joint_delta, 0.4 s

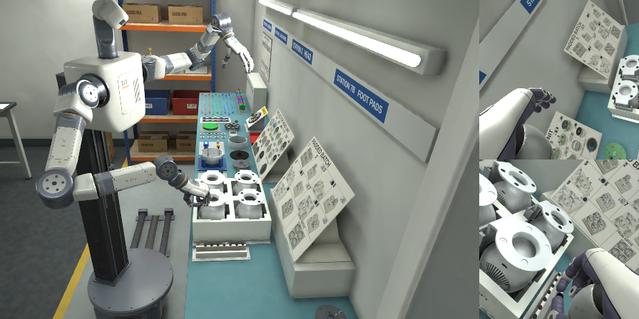R joints 20 54 -39 116 42 -53 18, 493 -214 185, 6 3 -100, 87 49 6, 0, tips 18 34 107, 19 56 108, 7 43 70, -10 41 63, -21 40 56. L joints 80 72 -38 111 92 -95 15, 470 342 572, 0 0 -100, -93 38 0, 96, tips 15 21 118, 21 -114 119, 4 -115 121, -13 -115 117, -28 -113 96. Torso joints 862. Base. Camera 858 -1173 929, -20 86 -47, 97 24 4

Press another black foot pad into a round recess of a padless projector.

R525355438555349353599499t500502499i500498499m500500500r500500500l500500500 L501500500500500499500500t500500500i500499499m500499499r500501500l500500500 B500500500
